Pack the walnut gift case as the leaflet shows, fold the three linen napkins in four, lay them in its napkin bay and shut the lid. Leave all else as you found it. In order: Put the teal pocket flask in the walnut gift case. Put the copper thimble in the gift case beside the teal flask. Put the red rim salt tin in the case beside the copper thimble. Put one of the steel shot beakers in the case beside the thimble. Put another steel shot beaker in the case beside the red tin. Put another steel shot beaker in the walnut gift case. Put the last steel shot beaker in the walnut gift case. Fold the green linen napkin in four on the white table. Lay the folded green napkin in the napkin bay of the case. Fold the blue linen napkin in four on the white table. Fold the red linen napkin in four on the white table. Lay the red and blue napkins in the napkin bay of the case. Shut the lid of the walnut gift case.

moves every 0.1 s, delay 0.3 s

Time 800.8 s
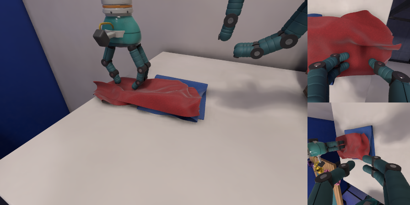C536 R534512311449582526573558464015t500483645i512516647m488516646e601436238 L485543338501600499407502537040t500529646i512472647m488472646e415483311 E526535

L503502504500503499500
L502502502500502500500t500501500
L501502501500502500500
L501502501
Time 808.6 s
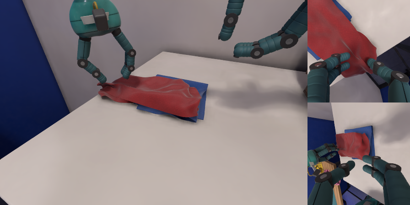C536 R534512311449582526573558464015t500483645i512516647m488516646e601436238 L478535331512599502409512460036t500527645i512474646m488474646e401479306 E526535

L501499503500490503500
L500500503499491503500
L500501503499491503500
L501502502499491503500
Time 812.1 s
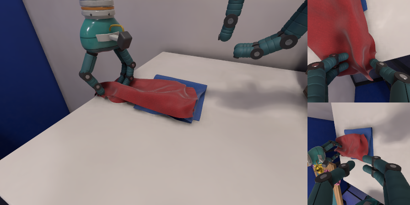C536 R534512311449582526573558464015t500483645i512516647m488516646e601436238 L476543331501600501428501431040t500530644i512473645m488473645e405483307 E526535

Li500501501m500501501
Lt500500501
hold
Li500501500m500501500
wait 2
L501502501
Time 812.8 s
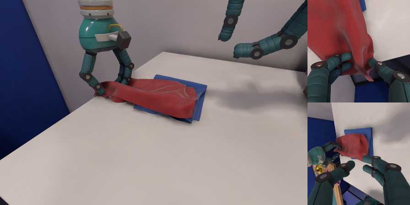C536 R534513311449582526573558464015t500483645i512516647m488516646e601436238 L476543331501600501428501431035t500529645i512477646m488477646e404483307 E526535

hold
L501501501
L502501502
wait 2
L502501501
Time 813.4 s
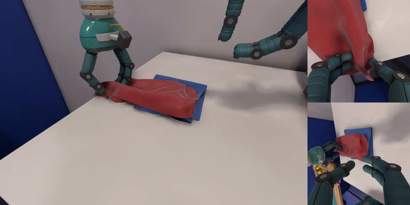C536 R534513311449582526573558464015t500483645i512516647m488516646e601436238 L476543331501600501428501431035t500530645i512477646m488477646e405483307 E526535

L502501502
hold
hold
L501501500
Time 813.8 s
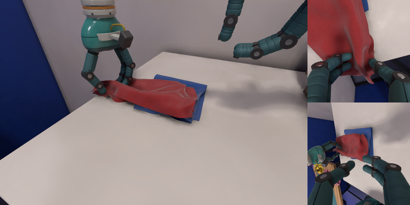C536 R534512311449582526573558464015t500483645i512516647m488516646e601436238 L477543332501600501428501431035t500530645i512477646m488477646e406483307 E526535

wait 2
L501501501498500502500
L501500501496500504500
L501500501495500505500
L501499501495500506500
L501499501495500506500
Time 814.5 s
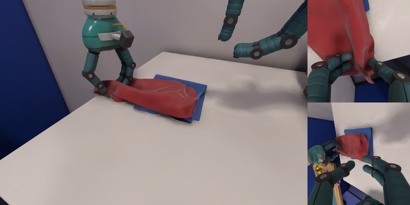C536 R534512311449582526573558464015t500483645i512516647m488516646e601436238 L477543332499600499428498431035t500529645i512478646m488478646e408483308 E526535

L501500501495500506500
L501500501495500506500
L501500501495500505500t500501500i500493501m500493501
L502500502497501503500t500510500i500482500m500482500
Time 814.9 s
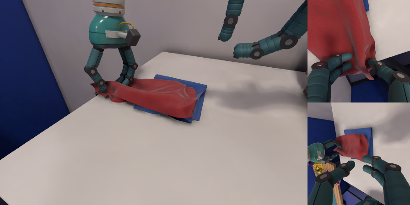C536 R534512311449582526573558464015t500483645i512516647m488516646e601436238 L477542332491599491428487431034t500529645i512478646m488478646e414484311 E526535

L502500503499502501500t500513500i500475500m500475500
L503502504500503500500t500511500i500475499m500476499
L503503505500503500500i500480499m500480499
L503504505i500485500
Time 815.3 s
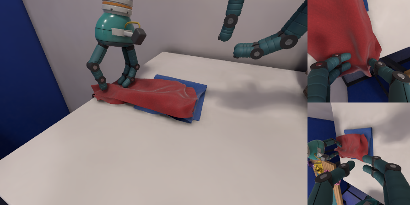C536 R534512311449582526573558464015t500483645i512516647m488516646e601436238 L478542333485598486429479433048t500534646i512470646m488470646e418483312 E526535

L503504505499502501500m500490500
L502505504499503501500i500493501m500494501
L502505504i500495501m500497501
L503505504499502501500i500497501m500499501
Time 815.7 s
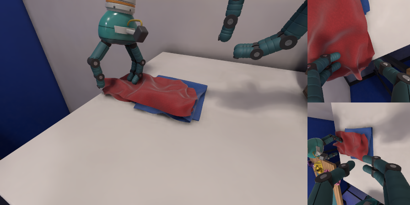C536 R534513311449582526573558464015t500483645i512516647m488516646e601436238 L479541335485598487426480435073t500542646i512453645m488452645e420483313 E526535

L503505505499503501500i500499501m500500501
L503505505i500499502m500501502
L502505504500502502500i500499502m500501502
L502505504500503502500i500499501m500500501
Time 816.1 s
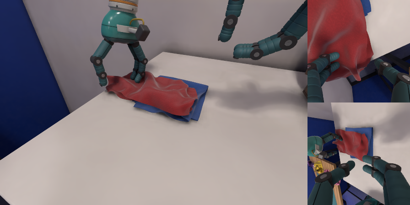C536 R534513311449582526573558464015t500483645i512516647m488516646e601436238 L480541337485598487424480438073t500542646i512453646m488452646e421483313 E526535

L502506505m500499501
L501506503499501501500
Li500496501m500498501
L499505500m500497500
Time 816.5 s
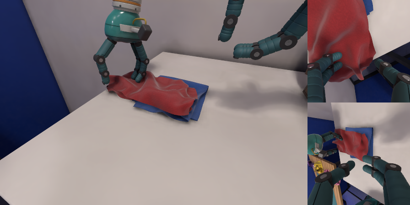C536 R534513311449582526573558464015t500483645i512516647m488516646e601436238 L482541338484598488422480441068t500543646i512458647m488458647e423483314 E526535

hold
Lt500496500i500502500m500503500
L499502500500500501500t500495500i500504500m500505500
L499498500500500500500t500495500i500505500
L499493500501500498500t500494499i500505499m500505499
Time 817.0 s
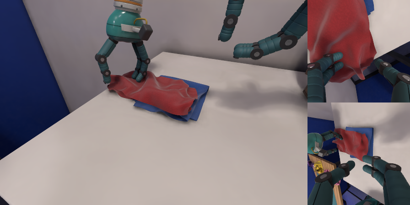C536 R534513311449582526573558464015t500483645i512516647m488516646e601436238 L482541339484598488421480442066t500542646i512459647m488459647e424483314 E526535

L499489500502500497500t500499500i500502500m500501500
L499490500502502496500
L499492501502504496500
L498494502502505496500
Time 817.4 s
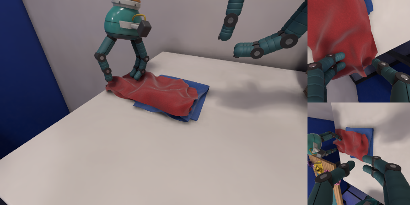C535 R533512311449582527573558463015t500483645i512516647m488516646e599435238 L480538340487599490420483442054t500536645i512464646m488465646e420481315 E526535

L497496503502507495500
L497498502501508495500
L497499502501508495500
L497499502501508495500
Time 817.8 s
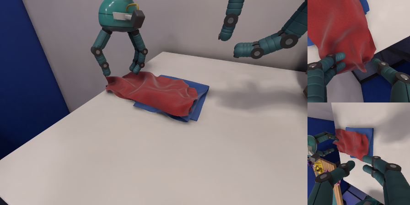C536 R534512311449582526573558464015t500483645i512516647m488516646e601436238 L481535340493600494415491447056t500537646i512464647m488464647e417480312 E526535

L497499503501508496500
L497498503501508496500
L497498502501508495500
L497498503502507495500
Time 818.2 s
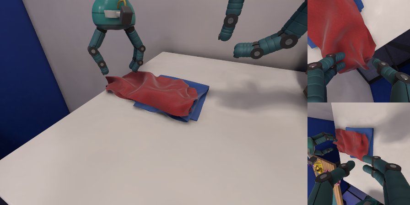C536 R534512311449582526573558464015t500483645i512516647m488516646e601436238 L480535341499600497409498458056t500537646i512464647m488464647e413480311 E526535

L497499503502507495500e490496497
L497499503501508495500
L497499502501508495500
L497498502501508496500
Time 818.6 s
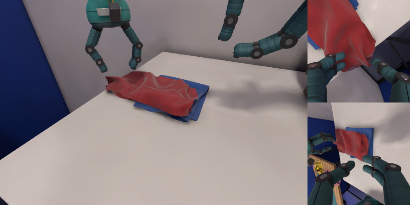C536 R534512311449582526573558464015t500483645i512516647m488516646e601436238 L479534342506600499405505469056t500537646i512464647m488464647e408479309 E526535

L497498503501508496500
L498498503501508495500
L497499503501507495500
L497499503502507495500
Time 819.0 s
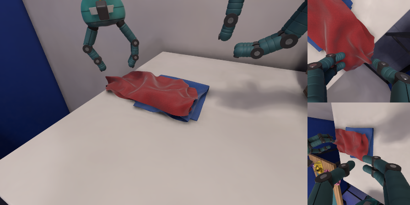C536 R534512311449582526573558464015t500483645i512516647m488516646e601436238 L478533343513599500403512481056t500537646i512464647m488464647e404478308 E526535

L498498503502508495500
L497498502501508496500
L497499503501508495500
L497499503501508495500
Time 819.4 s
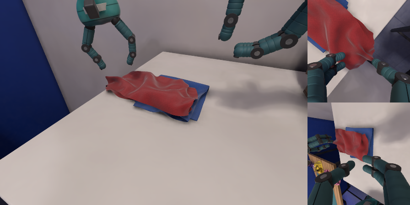C536 R534512311449582526573558464015t500483645i512516647m488516646e601436238 L477532344520598500402520492056t500537646i512464647m488464647e401478306 E526535

L496500503500507495500
L496501504499507495500
L496501504498507494500
L496502504498507494500
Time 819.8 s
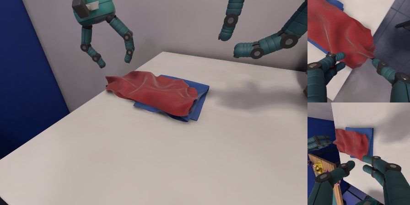C536 R534512311449582526573558464015t500483645i512516647m488516646e601436238 L475531346527596499404527504056t500537646i512464647m488464647e398478304 E526535

L496502504499508495500
L497502504499508495500
L497502504498507495500
L496502504498507494500
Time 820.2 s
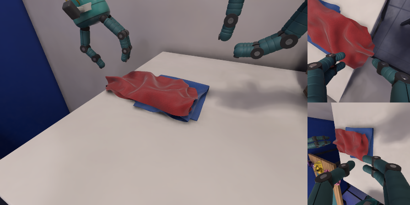C536 R534512311449582526573558464015t500483645i512516647m488516646e601436238 L474532347534594493407535514056t500537646i512464647m488464647e396479303 E526535

L496501504499507494500
L496502504499507494500
L496502504499507495500
L497502504499507495500
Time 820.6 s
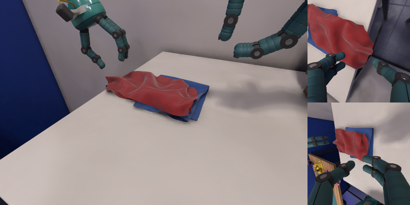C536 R534512311449582526573558464015t500483645i512516647m488516646e601436238 L472532349541590487413543523056t500537646i512464647m488464647e396481303 E526535

L497501504498507495500
L496502504498507495500
L497502504499507495500
L498501503499505496500
